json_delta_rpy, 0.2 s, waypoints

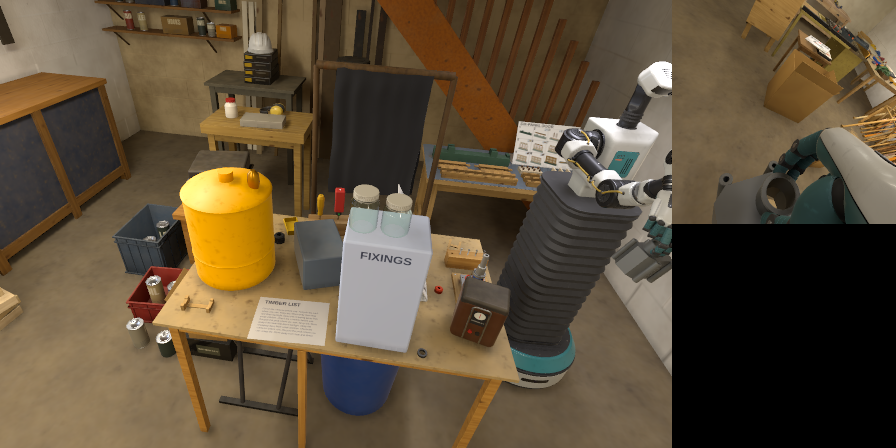R 661 -247 488, 0 0 -100, 91 -42 0, 34, tips 16 21 124, 24 70 125, 7 71 126, -10 43 56, -22 42 51. Base. Camera 1466 -1051 1038, -82 -3 -57, -7 100 5

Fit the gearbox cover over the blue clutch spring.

{"arm": {"position": {"x": -1.7, "y": -8.0, "z": 0.3}, "rotation": {"roll": 0.3, "pitch": 0.0, "yaw": 0.0}, "grip": 0.20, "thumb": {"thumb_x": 2.1, "thumb_y": 34.2, "thumb_z": -12.1}, "index": {"index_x": -2.0, "index_y": -18.2, "index_z": -5.8}, "middle": {"middle_x": -0.6, "middle_y": -16.5, "middle_z": -6.5}, "ring": {"ring_x": -0.3, "ring_y": -0.6, "ring_z": 0.2}, "little": {"little_x": 0.6, "little_y": -0.5, "little_z": 0.3}}, "base": {"forward": -3.0, "left": -15.9, "turn_left": 0.7}}
